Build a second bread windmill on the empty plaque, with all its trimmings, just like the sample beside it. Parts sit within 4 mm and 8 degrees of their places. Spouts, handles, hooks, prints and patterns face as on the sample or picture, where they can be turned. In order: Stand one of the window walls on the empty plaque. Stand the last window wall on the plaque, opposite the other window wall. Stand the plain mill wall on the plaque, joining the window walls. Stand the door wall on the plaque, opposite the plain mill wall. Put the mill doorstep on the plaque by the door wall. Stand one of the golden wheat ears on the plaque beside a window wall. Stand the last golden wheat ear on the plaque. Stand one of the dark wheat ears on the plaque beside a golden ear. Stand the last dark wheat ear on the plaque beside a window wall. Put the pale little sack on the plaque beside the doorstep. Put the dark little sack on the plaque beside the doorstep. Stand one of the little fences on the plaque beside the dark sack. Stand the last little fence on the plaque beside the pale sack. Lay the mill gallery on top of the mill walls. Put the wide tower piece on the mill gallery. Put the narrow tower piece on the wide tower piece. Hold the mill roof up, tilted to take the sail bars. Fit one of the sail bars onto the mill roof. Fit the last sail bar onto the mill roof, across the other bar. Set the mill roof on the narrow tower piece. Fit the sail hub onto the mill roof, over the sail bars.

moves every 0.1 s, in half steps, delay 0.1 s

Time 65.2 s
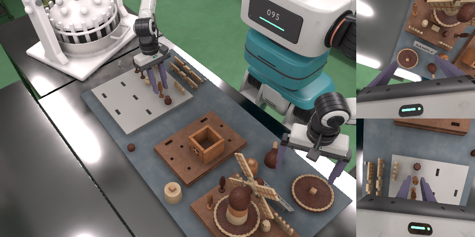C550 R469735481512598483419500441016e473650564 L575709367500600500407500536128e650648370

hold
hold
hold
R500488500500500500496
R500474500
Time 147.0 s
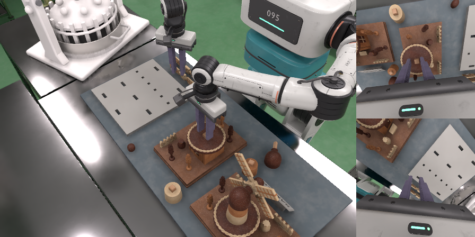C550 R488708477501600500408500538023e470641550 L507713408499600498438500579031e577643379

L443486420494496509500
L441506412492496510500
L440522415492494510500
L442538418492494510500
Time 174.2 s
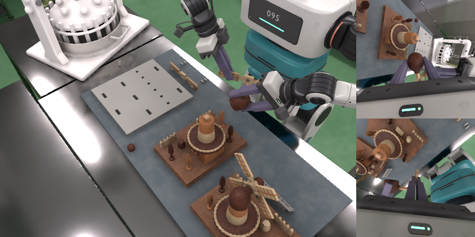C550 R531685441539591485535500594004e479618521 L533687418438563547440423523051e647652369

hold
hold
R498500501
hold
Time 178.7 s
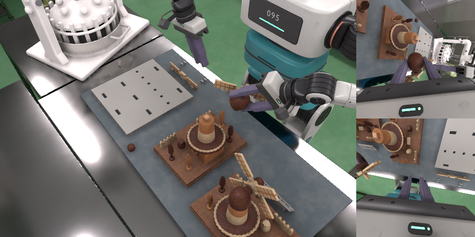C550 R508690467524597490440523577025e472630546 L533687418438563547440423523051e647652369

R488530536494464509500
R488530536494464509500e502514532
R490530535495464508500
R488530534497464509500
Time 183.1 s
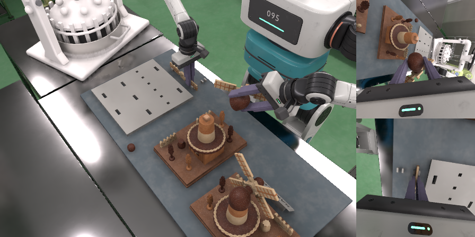C550 R497747501500600501419500441004e475656569 L533687418438563547440423523051e647652369

R500470500
R503454498497500499500
R507442493492498495500
R514432481485492488500
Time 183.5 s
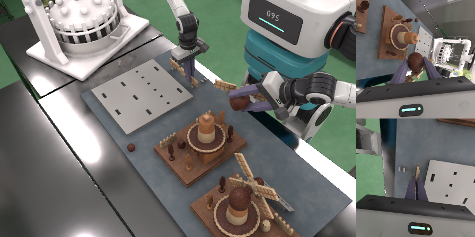C550 R498737500502600498420500440004e477654572 L533687418438563547440423523051e647652369

R524428470478488481500
R531432463474488479500
R535436458474488479500
R537438454475486476500
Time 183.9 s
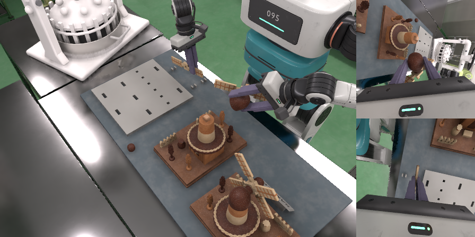C550 R504722493517597480426500433004e481652580 L533687418438563547440423523051e647652369

R541442452475486476500
R542444451475488476500
R544446450477488475500e495494492
R546446449475486473500e492488484
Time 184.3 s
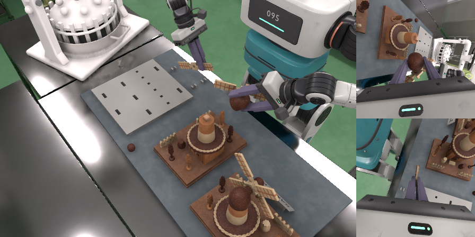C550 R514710482537586466433500426004e481651579 L533687418438563546440423523051e647652369

R546448449477486472500e487496480
R545450447478488474500e484502475
R545450447478488474500e482502469
R546450446479488471500
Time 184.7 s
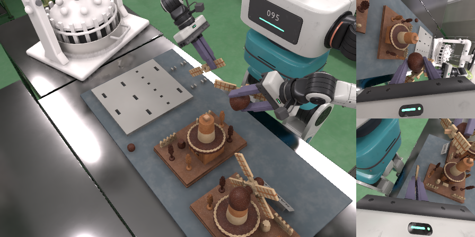C550 R524698470558570458441500419004e478650573 L533687418438563546440423523051e647652369

R546452446480488470500
R544454446480488470500
R544454446482488471500
R544454446482488471500
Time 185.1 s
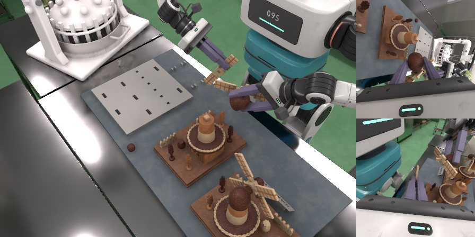C550 R534688458575548456449500414004e472654562 L533687418438563546440423523051e647652369

R542454444482486469500
R540456443484486468500e483532430
R539458442485488469500
R535460439486490471500
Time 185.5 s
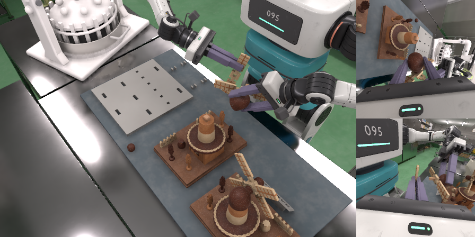C550 R543678445589524460459500409004e469661546 L533687418438563546440423523051e647652369

R529466441488490474500
R516476451494494483500
R505488463497498492500
R500494481
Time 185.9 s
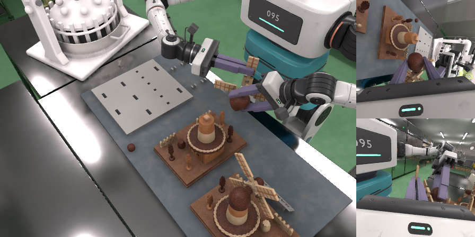C550 R547673434593509464464500407004e469668532 L533687418438563547440423523051e647652369

hold
R500500500500502500500
hold
hold
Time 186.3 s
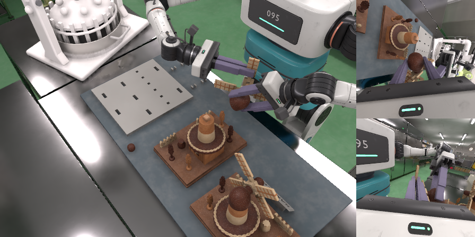C550 R547672433593509463463500407004e469668532 L533687418438563547440423523051e647652369

R498500497
R497500492498498501500
R495500489
R496500486
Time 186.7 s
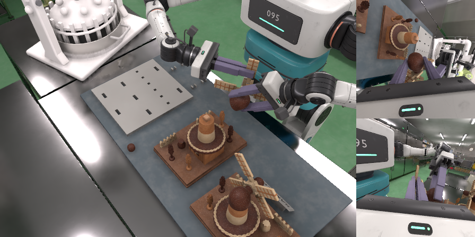C550 R546672432593509464464499407004e469668530 L533687418438563546440423523051e647652369

R493500481
R491500479
R491500479
R494500483
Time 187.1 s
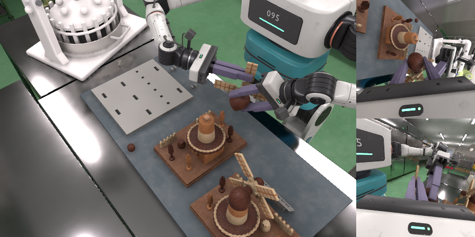C550 R544672428593509464464499407004e470668526 L533687418438563546440423523051e647652369

R496500491
hold
R500500500
hold
R500500500500500500515
hold
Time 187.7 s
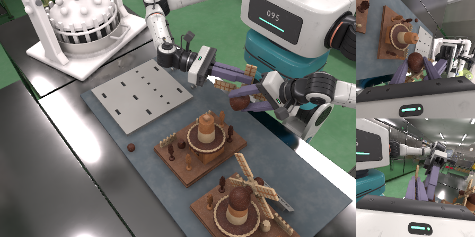C550 R544672426593509464464499407004e470668525 L533687418438563546440423523051e647652369

R501500502
hold
hold
hold
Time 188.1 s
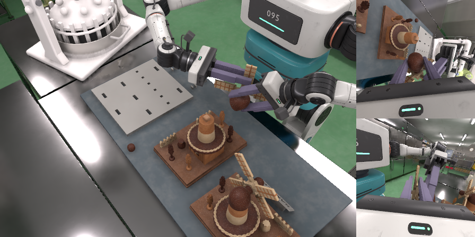C550 R544672426593509464464499407019e470668525 L533687418438563546440423523051e647652369

hold
R484498505e498496508 L497504507507498496500
R467496512500502500523e496492517 L493510512513494491500
R448486519503502501500e494482528 L491512515522490486500
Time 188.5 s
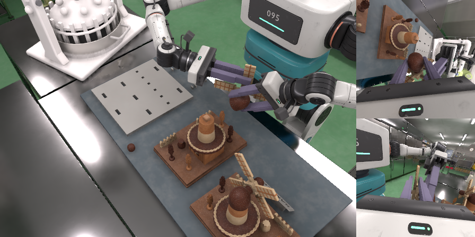C550 R542672427593509464464499407019e469667527 L532688419438563548438424520051e646652369

R434474523509502503500e492466529 L492512517529488482500
R433478517522504508500 L493512514530488480500
R438488511530508509500 L493510514529488482500
R442498506533510510500 L491510515530486483500
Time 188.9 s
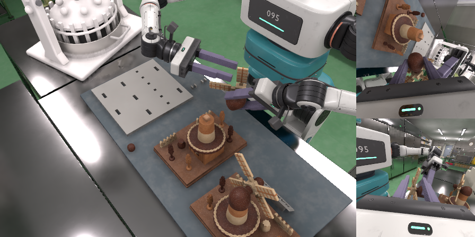C550 R528668431591517462461508408042e468659532 L530691423442560555427431499051e642653367

R443506504534512512500 L490510518532486484500
R445514500534514512500 L491510515532486484500
R444520498534514512500 L491508513531486485500
R446524497534514512500 L491508515532488487500
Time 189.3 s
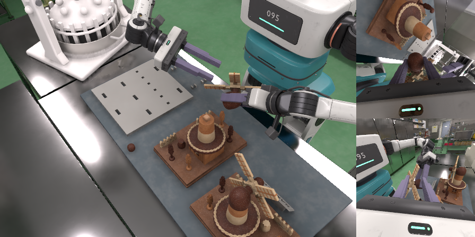C550 R515670432585534460451527417042e468650533 L528693426443554563421444476051e639656367

R447526496531516511500 L489508516533488488500e492510498
R447530496531518511500 L488508515533486488500
R447532496531520511500 L490508514533486488500
R449534495529522512500e505470492 L490508514534488490500
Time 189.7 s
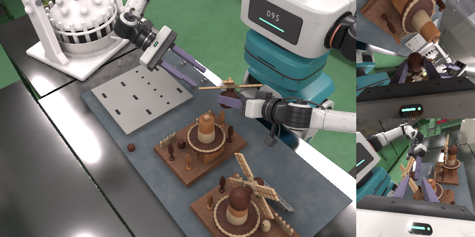C550 R503676431577550460438541433042e469644531 L526695429441543569419461456051e638659366

R451536494529522512500e506470491 L490506514532488491500
R451538494529522512500e507476488 L490506514532486491500
R453538494526522511500e506482487 L487506513535486492500
R453538494525524513500e506480487 L487506513536488493500
